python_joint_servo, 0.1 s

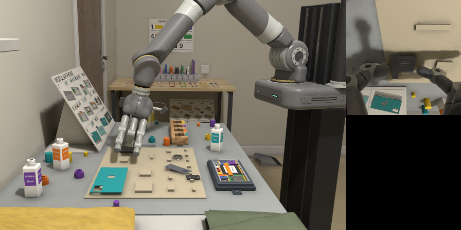R joints -4 47 5 90 -25 40 -64, 710 63 37, 18 -6 -98, 30 95 0, 51, tips 0 -38 160, 30 125 157, 0 36 162, -30 124 157. Torso joints 728. Camera 914 1213 407, -29 -93 -23, -96 29 2
arm.servo_j([-0.065, 0.820, 0.090, 1.573, -0.435, 0.690, -1.116])
arm.gripper.move(0.051)
arm.move_thumb(0.000, -0.038, 0.160)
arm.move_index(0.030, 0.125, 0.157)
arm.move_middle(0.000, 0.036, 0.162)
arm.move_ring(-0.030, 0.124, 0.157)
torso.move(0.728)

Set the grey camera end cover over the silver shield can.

arm.servo_j([-0.069, 0.841, 0.086, 1.575, -0.434, 0.662, -1.100])
arm.gripper.move(0.052)
arm.move_thumb(0.000, -0.039, 0.160)
